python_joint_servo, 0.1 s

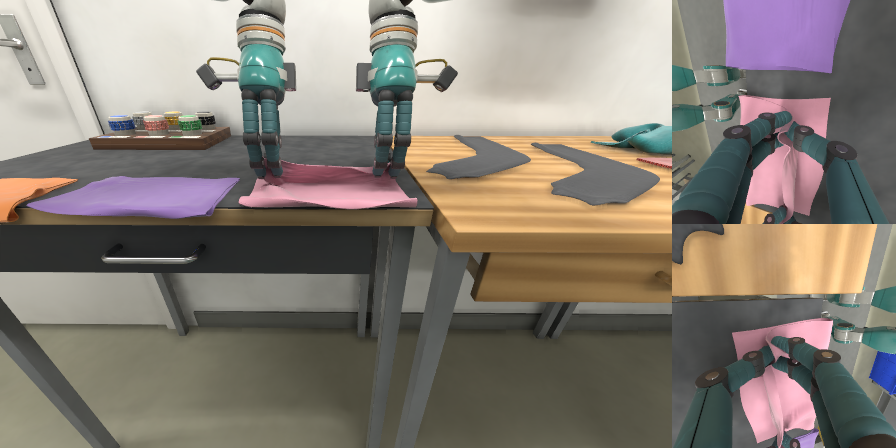R joints 105 36 -68 63 -85 100 49, 557 -72 832, -26 1 -96, -96 -3 26, 0, tips 0 -18 143, 12 -5 144, -12 -7 143. L joints 104 39 -69 65 -85 100 49, 560 95 833, -26 0 -97, 97 0 -26, 0, tips 0 7 144, 12 0 146, -12 2 144. Torso joints 392. Base. Head 0 29. Camera 188 0 944, 88 0 -48, 0 -100 0
right.servo_j([1.824, 0.621, -1.186, 1.104, -1.484, 1.743, 0.852])
right.gripper.move(0.000)
right.move_thumb(0.000, -0.018, 0.143)
right.move_index(0.012, -0.005, 0.144)
right.move_middle(-0.012, -0.007, 0.143)
left.servo_j([1.818, 0.676, -1.199, 1.135, -1.477, 1.740, 0.858])
left.gripper.move(0.000)
left.move_thumb(0.000, 0.007, 0.144)
left.move_index(0.012, 0.000, 0.146)
left.move_middle(-0.012, 0.002, 0.144)
torso.move(0.392)
base.move(0.000, 0.000, 0.000)
head.move(0.000, 0.498)

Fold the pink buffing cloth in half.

right.servo_j([1.829, 0.608, -1.188, 1.083, -1.484, 1.747, 0.841])
right.move_thumb(0.000, 0.003, 0.133)
right.move_index(0.012, -0.021, 0.134)
right.move_middle(-0.012, -0.021, 0.134)
left.servo_j([1.810, 0.691, -1.197, 1.163, -1.475, 1.737, 0.869])
left.move_thumb(0.000, -0.018, 0.128)
left.move_index(0.012, 0.021, 0.133)
left.move_middle(-0.012, 0.019, 0.134)
head.move(-0.002, 0.498)
